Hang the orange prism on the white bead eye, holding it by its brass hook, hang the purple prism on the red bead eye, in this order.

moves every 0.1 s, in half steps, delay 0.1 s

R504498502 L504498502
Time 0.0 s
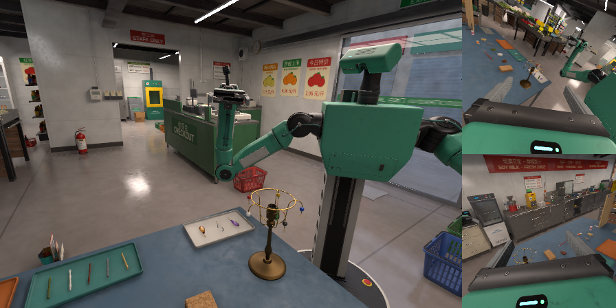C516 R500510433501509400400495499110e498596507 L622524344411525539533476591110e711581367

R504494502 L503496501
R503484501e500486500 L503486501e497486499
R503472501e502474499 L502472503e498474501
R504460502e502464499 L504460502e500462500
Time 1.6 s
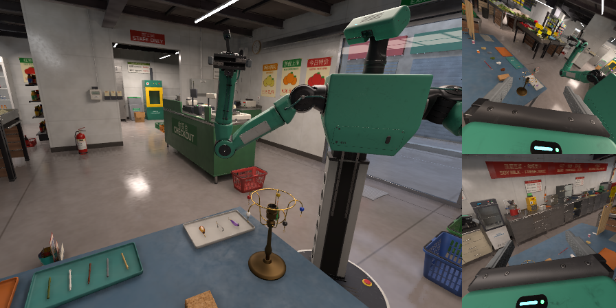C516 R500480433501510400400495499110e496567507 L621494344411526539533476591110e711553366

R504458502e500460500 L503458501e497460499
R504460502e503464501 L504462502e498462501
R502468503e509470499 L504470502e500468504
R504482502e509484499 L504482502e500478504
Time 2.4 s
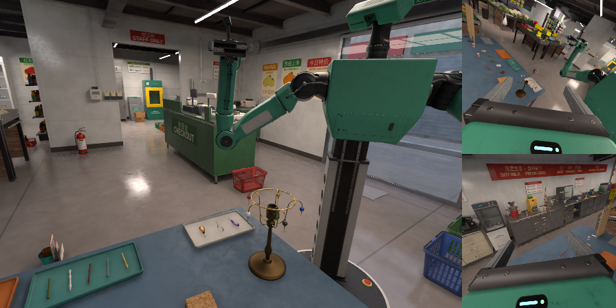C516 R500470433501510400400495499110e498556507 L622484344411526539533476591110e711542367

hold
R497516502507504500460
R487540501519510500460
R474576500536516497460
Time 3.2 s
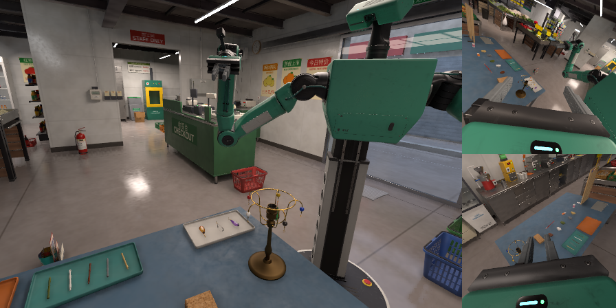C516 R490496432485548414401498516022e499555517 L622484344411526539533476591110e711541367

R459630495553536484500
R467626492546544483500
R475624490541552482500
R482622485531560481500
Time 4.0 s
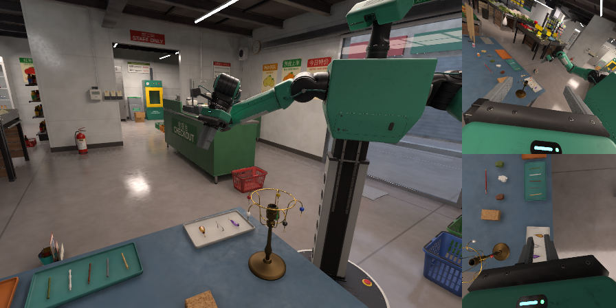C516 R478550425463589474442499581022e493539526 L621484344411526539533476591110e711541367

R505584478501570494500e471472442
R510580478500572496500e485510430
R513582475499574498500e493530417
R512580474500574500500e500532416
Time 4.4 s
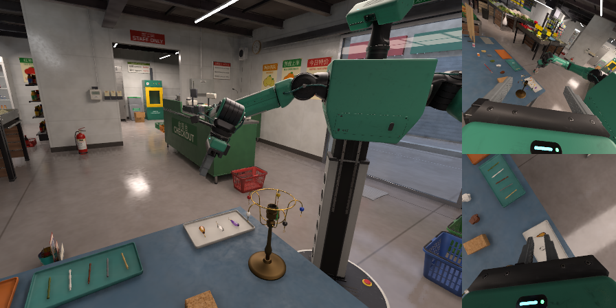C516 R478570420458591497492500600022e487534515 L621484344411526539533476591110e711541367

R513580475501574502500e504532415
R513580475501576502500e505526417
R511580477501576502500e506518421
R510578478501576502500e512524424
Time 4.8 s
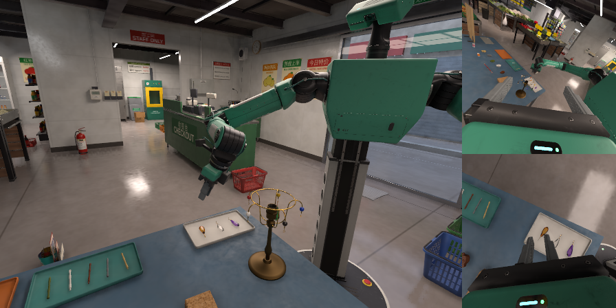C516 R480588414463591520547499588022e487540498 L621484344411526539533476591110e711541367

R508578479499574503500e525544433
R507578484498568501500
R502574492500558500500
R500560500500542500500
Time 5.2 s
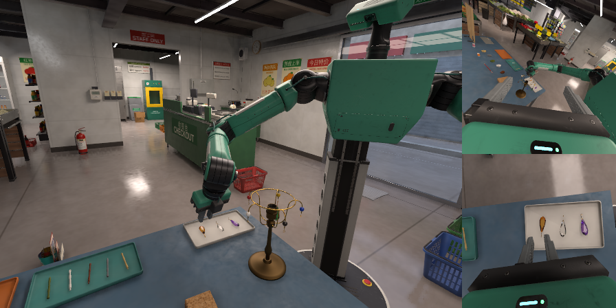C516 R481605410478591536585500552022e492548484 L622484344411526539533476591110e711541367

R501544506498526501500
R500526507498514501500
R499516506500506500500
R501506502500502500500
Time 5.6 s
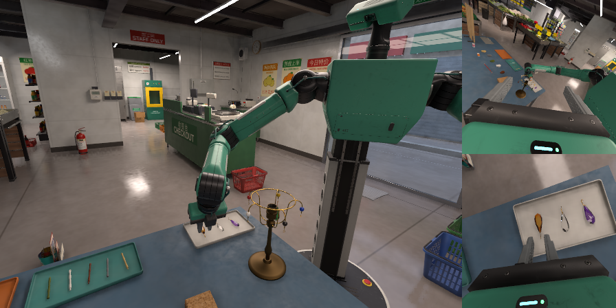C516 R480614410485591540593499536022e495553481 L622484344411526539533476591110e711541367

hold
hold
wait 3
R502496503
hold
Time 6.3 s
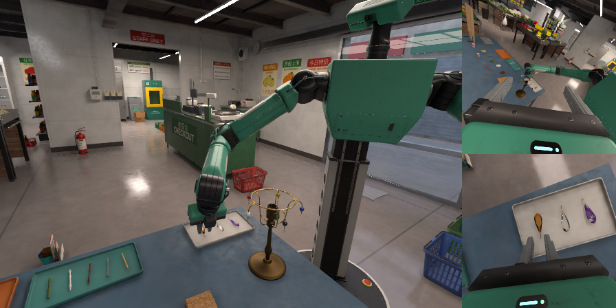C516 R480615410485591540593499536022e496553481 L622484344411526539533476591110e711541367

R502496503
hold
hold
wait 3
R504508502501502502500
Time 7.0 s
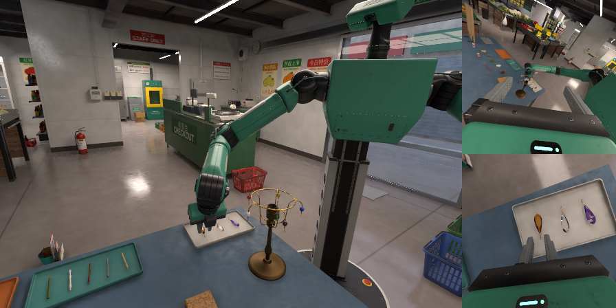C516 R480615411485591540593499536022e495553482 L622484344411526539533476591110e711541367

R505518504
R506524506501502502500
R503522505501502502500
R503518505
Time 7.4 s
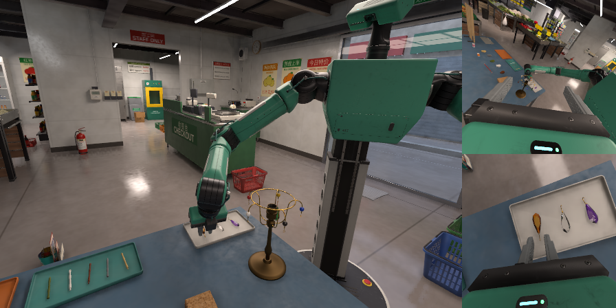C516 R481618411485590541594500535022e496555481 L622484344411526539533476591110e711541367

R502510503
hold
hold
R501498502
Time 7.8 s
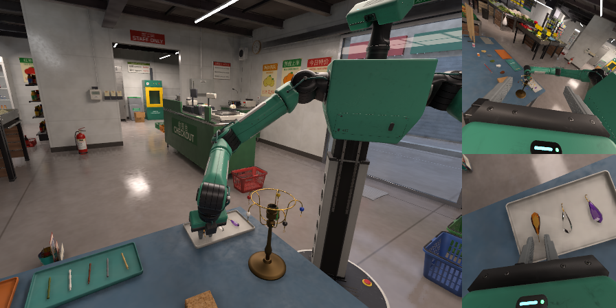C516 R481621411485590541594500534022e497556481 L622484344411526539533476591110e711541367

hold
R501498502501500502478
hold
hold
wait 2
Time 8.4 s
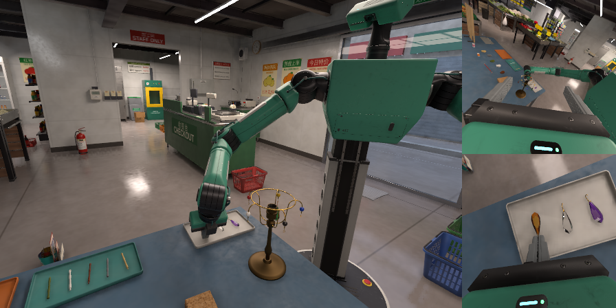C516 R481621412484590541594501534001e497556481 L622484344411526539533476591110e711541367

hold
R501496502491500496500
R502494503479500492500
R500494504464500487500
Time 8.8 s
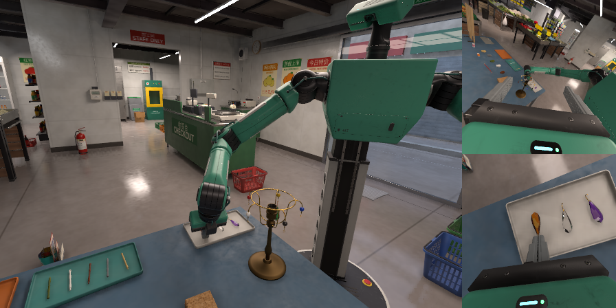C516 R481621411485591539594500534001e497555482 L622484344411526539533476591110e711541367

R500492504452502483500
R500490504442502479500
R499490506437500478500
R499490506437500478500
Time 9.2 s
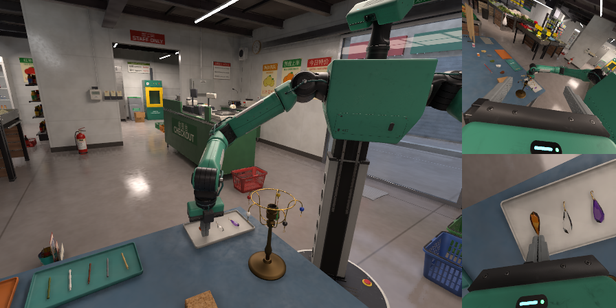C516 R481620412497600508594500534001e493551500 L622484344411526539533476591110e711541367

R499490506437502478500
R499492506441502480500e516486584
R497492507446502481500
R497496507456502485500
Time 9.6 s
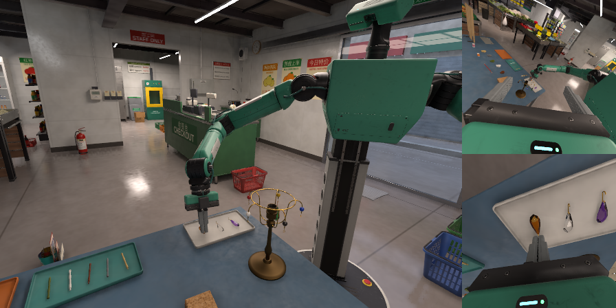C516 R481618413513592464594500535001e493544521 L621484344411526539533476591110e711541367

R497496507465502489500
R499496503477500493500
R501498502486500497500
R503498501493500497500
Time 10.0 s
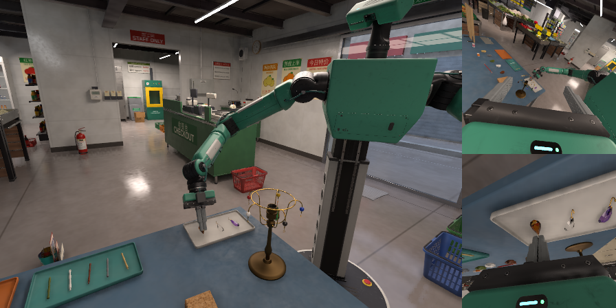C516 R480618414521578441594501534001e499548530 L621484344411526539533476591110e711541367

hold
R501496502
hold
R501498502500500500512
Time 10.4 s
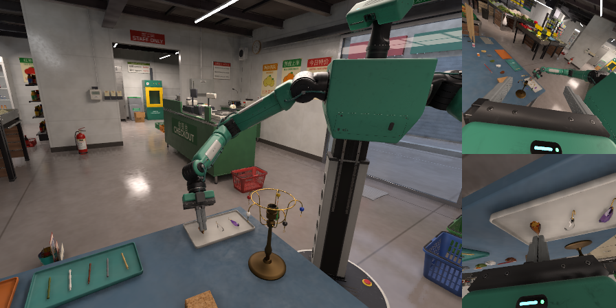C516 R480618414522576439594500534001e501549531 L621484344411526539533476591110e711541367

R503498501
hold
hold
R503496501501500502500
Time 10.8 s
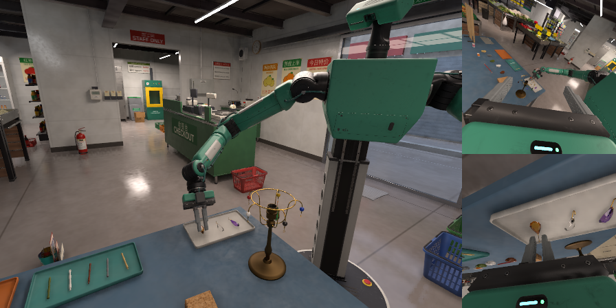C516 R480618414522576439594500534013e501549531 L621484344411526539533476591110e711541367

R503496501509500504500
R503498498520500506500
R506500494537498515500
R507500493552498520500
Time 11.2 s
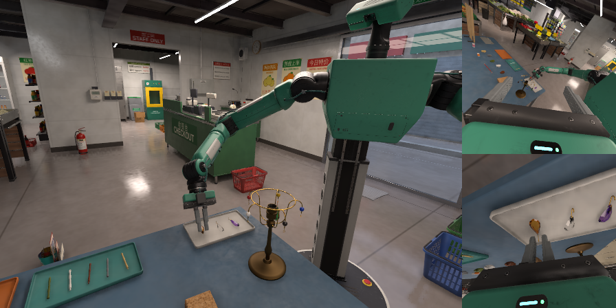C516 R480618413519583448594500534013e498546529 L621484344411526539533476591110e711541367

R506498494563498522500e473504411
R505500497566500523500
R505502497567500525500
R507502496567498525500
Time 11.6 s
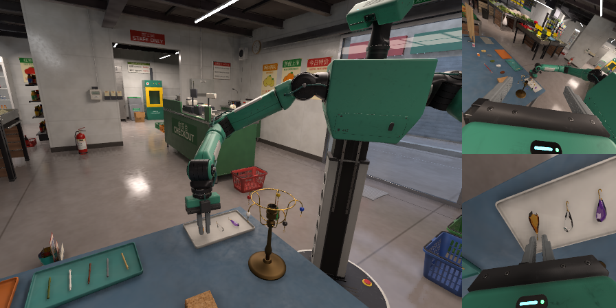C516 R480619412503599490594500534013e492545512 L621484344411526539533476591110e711541367

R507502496563498522500
R507500496556498519500
R506500499547498516500
R506500499539498514500
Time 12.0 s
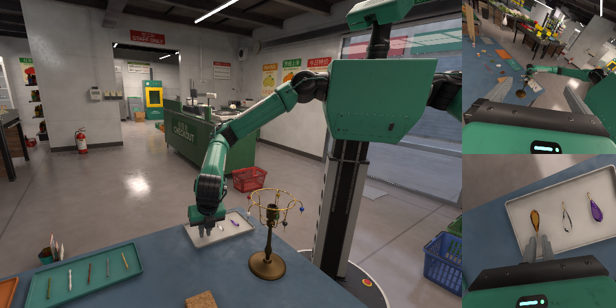C516 R481620411487594533594500535013e494553488 L621484344411526539533476591110e711541367

R506500501527498509500
R504500502515500505500 L502498503
R502498503507500503500
hold
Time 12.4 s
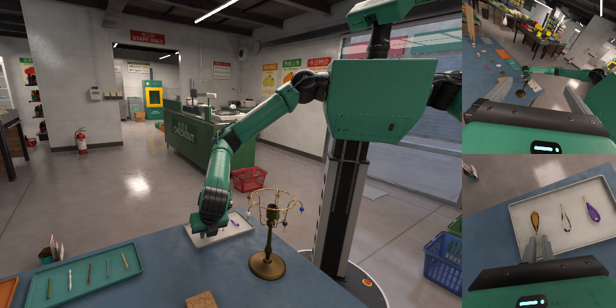C516 R481620411482586548594500535013e498555476 L622484344411526539533476591110e711541367

hold
R503500501
hold
hold
hold
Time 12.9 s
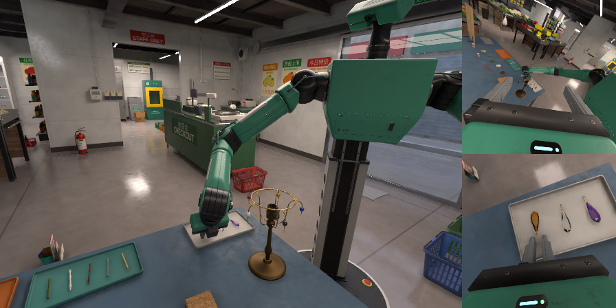C516 R481620411482585548594500535013e498555476 L621484344411526539533476591110e711541367

hold
R497500507498502501500
R493502511498504501500
R495502510
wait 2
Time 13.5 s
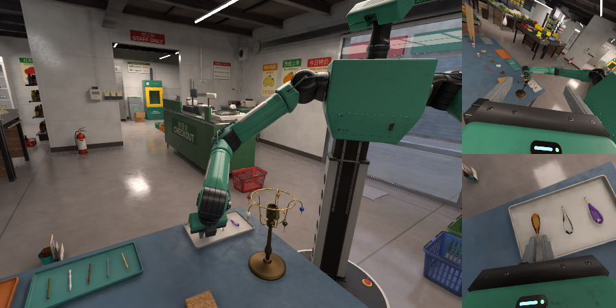C516 R480621412482586548594501533013e497555477 L621484344411526539533476591110e711541367

hold
R501496502500500500487
hold
hold
hold
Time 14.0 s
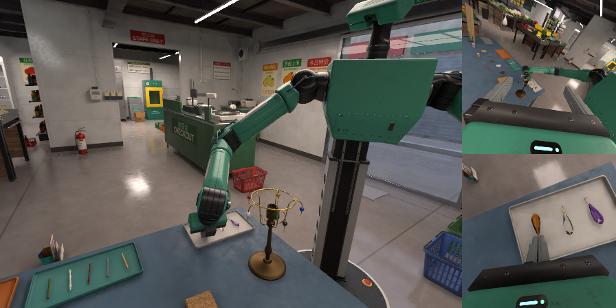C516 R480621412482586548594501533001e497555477 L621484344411526539533476591110e711541367

hold
hold
R499492503497498499500
R500482504
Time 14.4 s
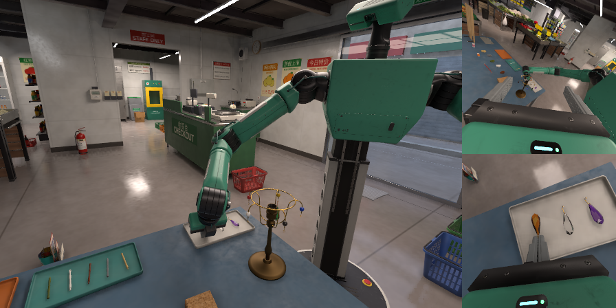C516 R480621412482586548594501534001e497555477 L621484344411526539533476591110e711541367

R499468510496496498500
R497458511493490497500
R494448506493472497500
R493444497492452495500
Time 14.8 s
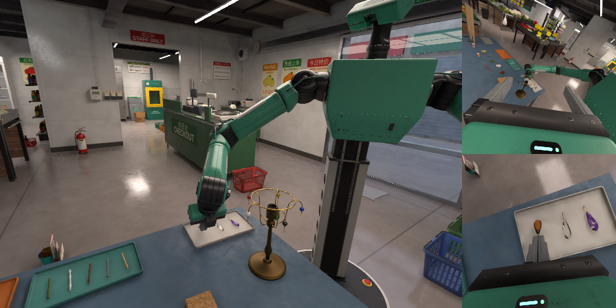C516 R479614414481588543592501540001e495552482 L621484344411526539533476591110e711541367

R492452486493434497500
R491466477496422498500
R490476473498418497500
R489478471498416497500
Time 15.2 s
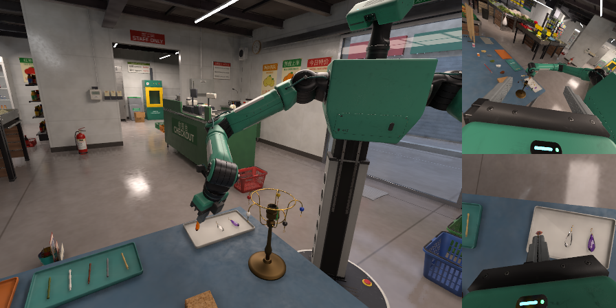C516 R477605410464590526560501580001e489544488 L622484344411526539533476591110e711541367

R488480472498416497500
R488480472499416498500
R488480472499416498500
R490480473499416498500
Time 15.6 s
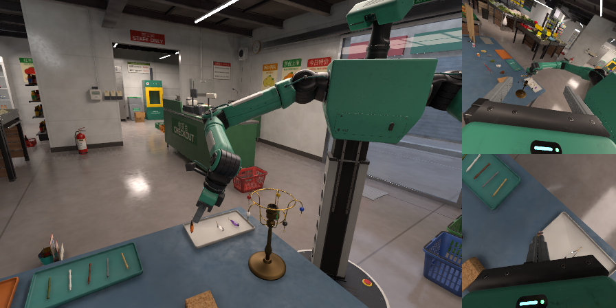C516 R474601404457590501502500600001e485536493 L621484344411526539533476591110e711541367

R492480472499416498500
R495480473498416501500
R498480471498416501500
R501480471497416502500
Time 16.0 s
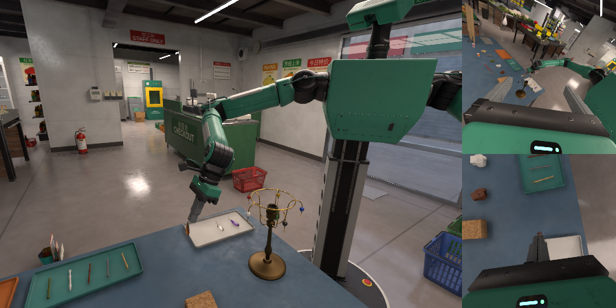C516 R472598398464590476443499582001e482527500 L621484344411526539533476591110e711541367

R505480471495416503500
R510482470495416503500
R513482468494416501500
R515482467492416502500
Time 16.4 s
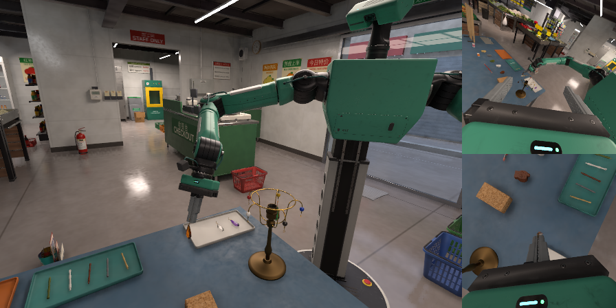C516 R474594391484589458406499533001e481521504 L621484344411526539533476591110e711541367

R521482469489416502500
R527484467489416502500
R530484465487416501500
R536486464487416498500
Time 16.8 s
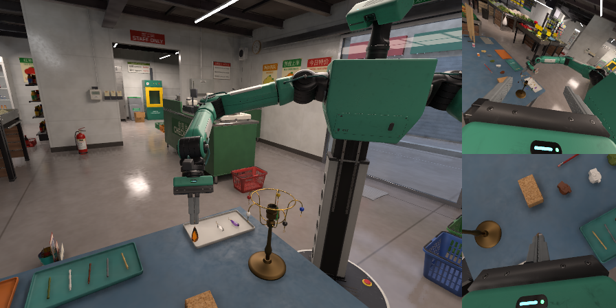C516 R478591384512586451404497472001e481522502 L621484344411526539533476591110e711541367

R542486465486416497500
R545484463487416494500
R546486464488416491500
R548486463489416490500
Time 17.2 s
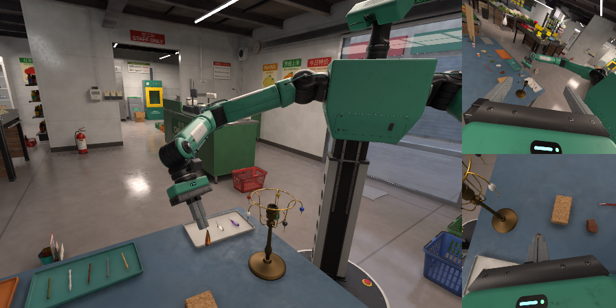C516 R486589376544581461438495422001e483530490 L621484344411526539533476591110e711541367

R549486465491418489500
R550486467492418491500
R549486477495422491500
R549486488498428492500
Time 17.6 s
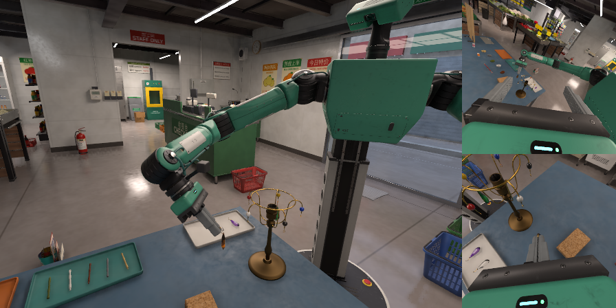C516 R496586368566574490494492400001e490537465 L621484344411526539533476591110e711541367

R543488502500442496500
R536490508499454498500
R525492510499468498500
R517494508500482500500
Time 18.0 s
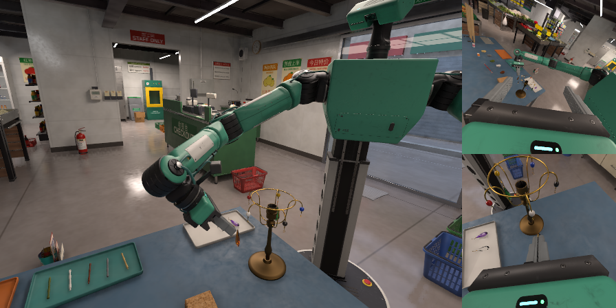C516 R504584368567572517533491406001e497535448 L622484344411526539533476591110e711541367

R509498506501492502500
hold
hold
hold
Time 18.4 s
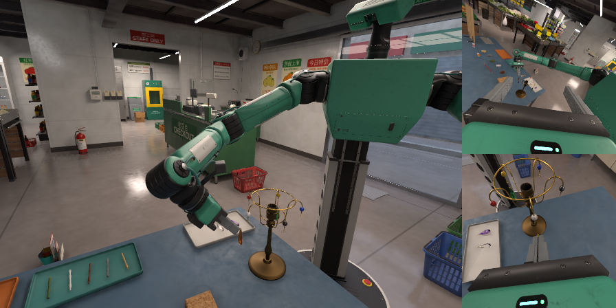C516 R505584369566572521539491408001e498535446 L622484344411526539533476591110e711541367

hold
hold
R509494506
R515494509
R519494512
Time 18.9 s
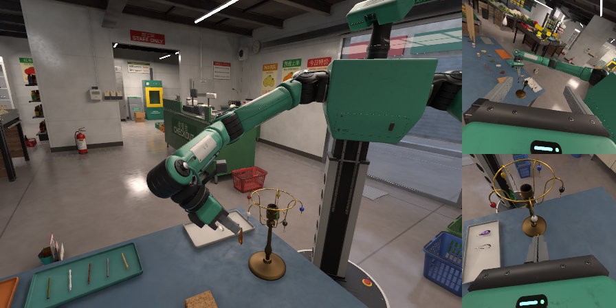C516 R506584369566572521539492408001e498535446 L622484344411526539533476591110e711541367

R522494512
R518494510
R513496506
hold
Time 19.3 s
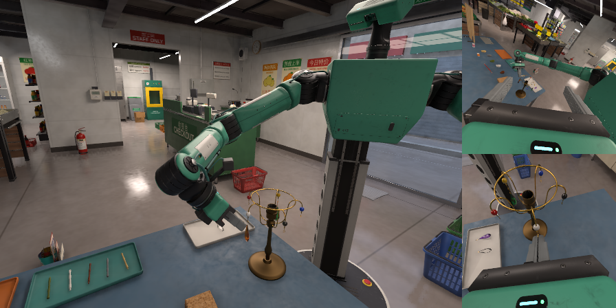C516 R509583371566572521539492408001e496536450 L622484344411526539533476591110e711541367

R504498502
R502498503
hold
hold
hold
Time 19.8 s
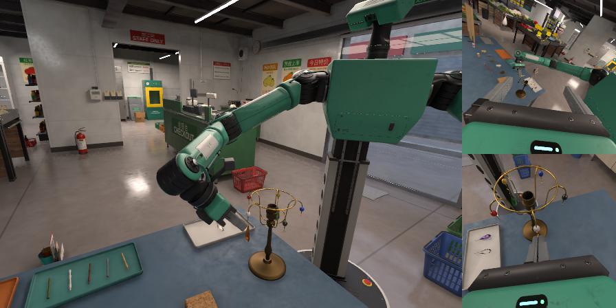C516 R510583371566572521539491408001e496536450 L621484344411526539533476591110e711541367

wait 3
R507498503
R510498505
R510498505
R508498505
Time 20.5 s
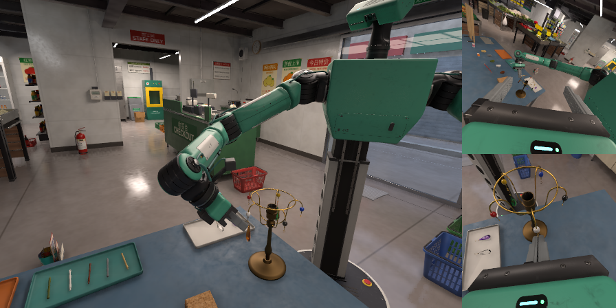C516 R511584371566572521539492408001e496536451 L622484344411526539533476591110e711541367

R507500503
R507500503
hold
hold
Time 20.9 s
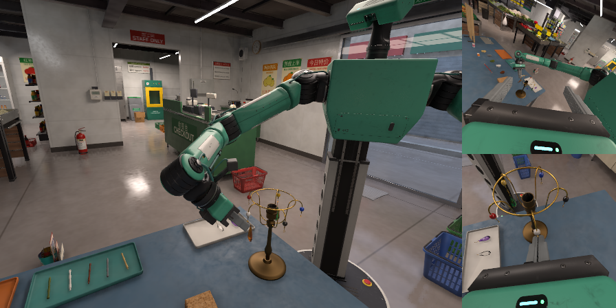C516 R512584372566572521539492408001e496537452 L621484344411526539533476591110e711541367

hold
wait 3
R502498503499500498521
hold
hold
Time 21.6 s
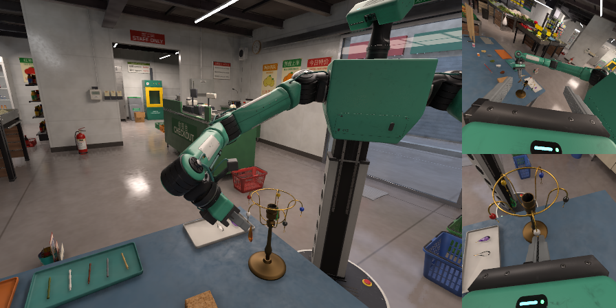C516 R512584372566572521539491408012e496537452 L622484344411526539533476591110e711541367

hold
hold
hold
hold
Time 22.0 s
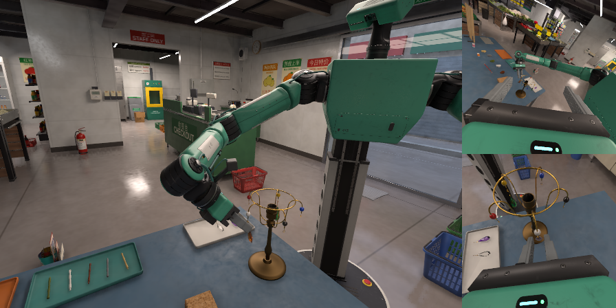C516 R512584372567572521539491408022e496537452 L622484344411526539533476591110e711541367

hold
hold
hold
hold
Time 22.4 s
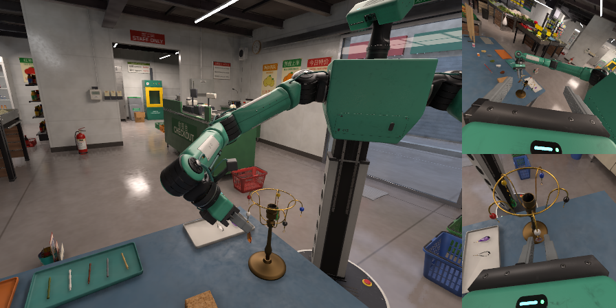C516 R512584372567572521539491408022e496537452 L622484344411526539533476591110e711541367

R494494499
R485490495501500502500
R471484492
R458484493501506502500
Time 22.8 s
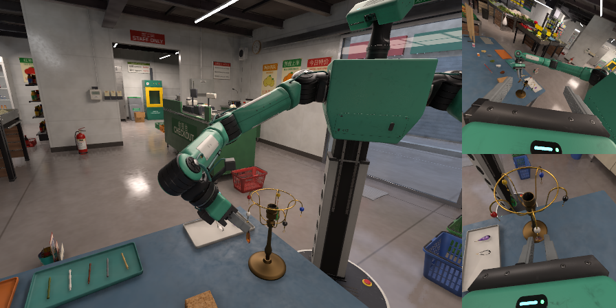C516 R510583371566572521539491408022e496536451 L621484344411526539533476591110e711541367

R445500513499520506500
R440522540498536508500
R442542562499548510500
R449552574499554510500
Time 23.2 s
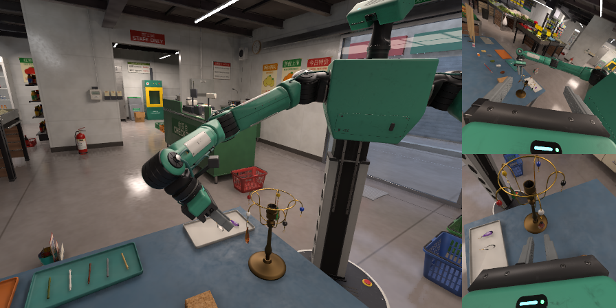C516 R499584373566574512525492404022e493535456 L622484343411525539533476591110e711541367

R459552582499556510500
R466546587501556509500
R480538593503554505500e475460635
R493530599504550502500
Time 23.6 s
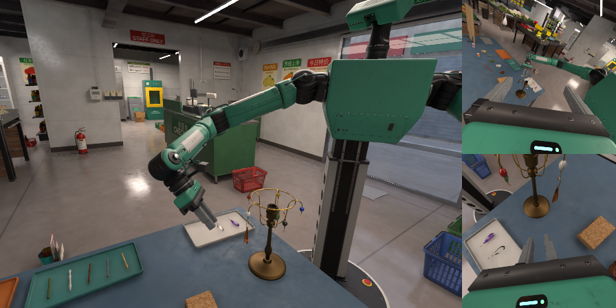C516 R489595390560579485486493401022e485534486 L621484344411526539533476591110e711541367

R506522605503546501500
R516516605503542498500
R525508605505538497500
R530504602504536495500
